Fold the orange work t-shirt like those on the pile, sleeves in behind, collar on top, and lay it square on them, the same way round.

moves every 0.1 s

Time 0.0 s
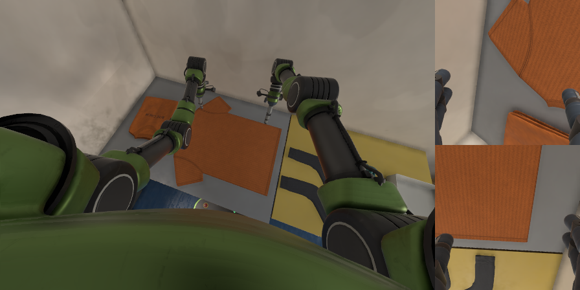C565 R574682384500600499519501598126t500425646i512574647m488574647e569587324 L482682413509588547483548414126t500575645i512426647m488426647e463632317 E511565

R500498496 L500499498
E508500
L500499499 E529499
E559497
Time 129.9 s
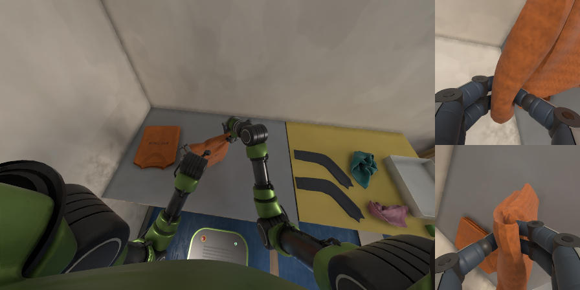C556 R515656367478591536549542424005t500489642i512511644m488511644e553656260 L466656343457544579534589469002t500509642i512489645m488490644e445659241 E508556

R506484483511505503500 L494482512502514506500
R505485484513504504500m500482492 L495484512501514505500
R505486484514504504500 L495485512501514504500
R504487484514504504500t500524486m500482492 L496487512501513504500
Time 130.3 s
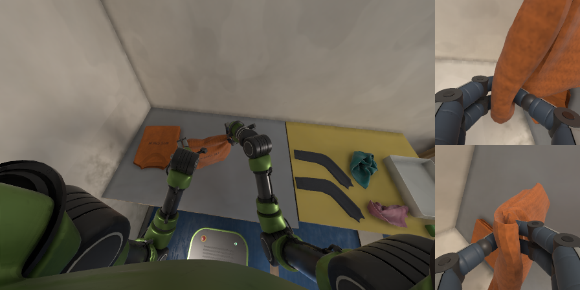C556 R518649361477582552541557429005t500488642i512511644m488511644e556659249 L464649349471540587521591465002t500509642i512489645m488490644e446659242 E508556

R503489485513503504500 L496488511501512503500
R501492487512502504500 L498491510500511503500
R501496488510502503500 L498494508500510502500m500519491
R501498490508502503500 L499497507500508502500
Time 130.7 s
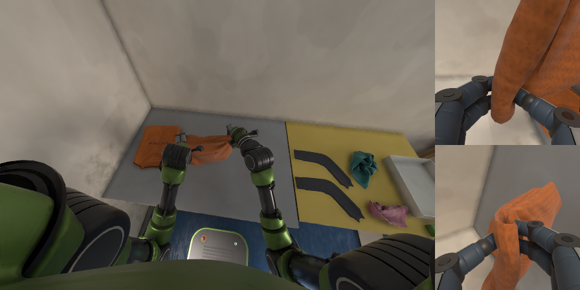C556 R518646358476573563537567436005t500488642i512511644m488510643e559660238 L464646353481539590513592463002t500509642i512489645m488490644e448660244 E508556

R501499492507502503500 L499498505500506501500
R500499494505501502500 L499499503500504501500
R500500496
L500499500500501500500
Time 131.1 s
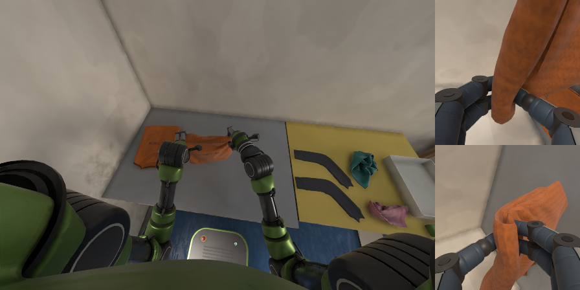C556 R518646355475567569534573441005t500488642i512511644m488510643e560660232 L463646355488539591509592462002t500509642i512489645m488491644e448660245 E508556

R500500499501500501500 L500499499
hold
hold
hold
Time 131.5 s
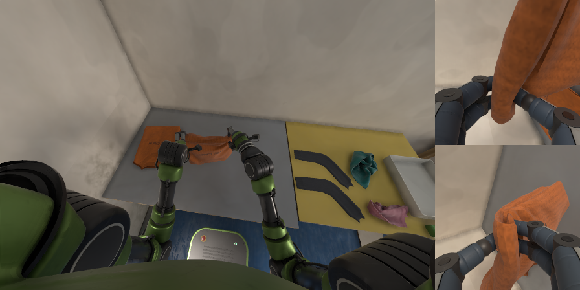C556 R518646355475567570533574441005t500488642i512511644m488510643e561660232 L463646355488539591509592462002t500509642i512489645m488491644e449660245 E508556

hold
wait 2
L501499498
hold
hold
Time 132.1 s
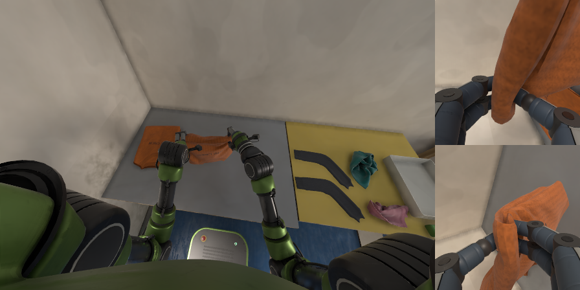C556 R518646355475567570533574441005t500488642i512511644m488510643e560660232 L463646355488539591509592462002t500509642i512489645m488491644e449660245 E508556

hold
L500499499
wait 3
B498504500
B495513500
B491523500
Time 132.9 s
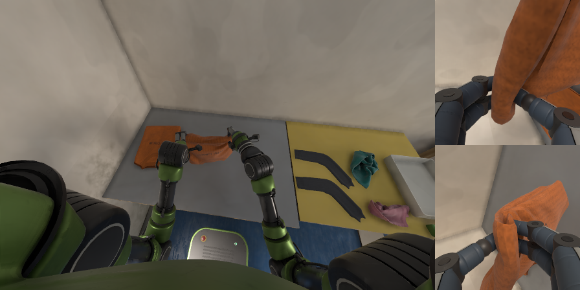C556 R518646355474567570533574441005t500488642i512511644m488510643e558660231 L463646354488539591509592462002t500509642i512489645m488491644e446660244 E508556

B488533500
B484541500
B481548500
B479553500
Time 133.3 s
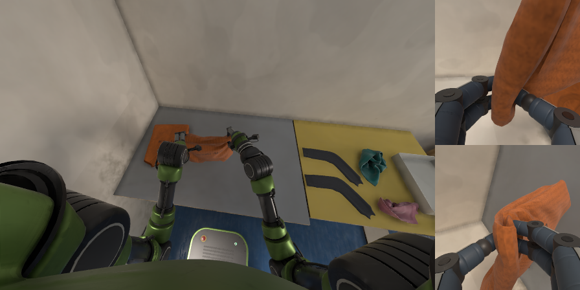C556 R518646355474567570533574441005t500488642i512511644m488510643e560660231 L463646354488539591509592462002t500509642i512489645m488491644e448660244 E508556

B478557500
R501499499 B477560500
B477562500
B476562500
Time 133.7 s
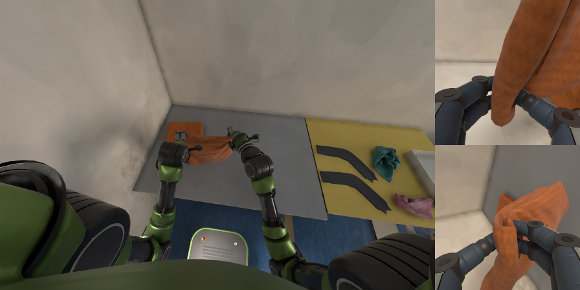C556 R518646355475567570533574441005t500488642i512511644m488510643e560660232 L463645355488539591509592462002t500509642i512489645m488491644e448660245 E508556

B476561500
B478559500
B480554500
B481548500
